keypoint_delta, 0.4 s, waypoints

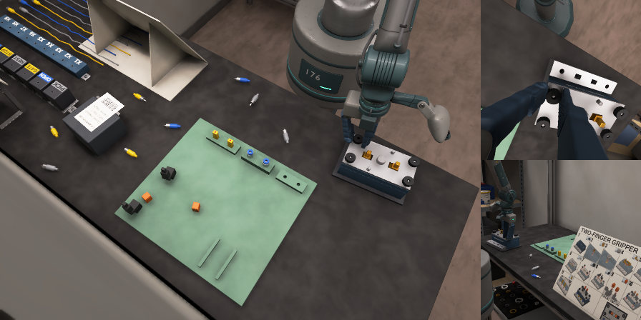R 305 726 461, 13 99 -5, 90 -14 -41, 24. Base. Camera 810, -1 87 49, 100 1 0

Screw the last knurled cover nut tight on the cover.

R503501503513498482445504479 B500500500
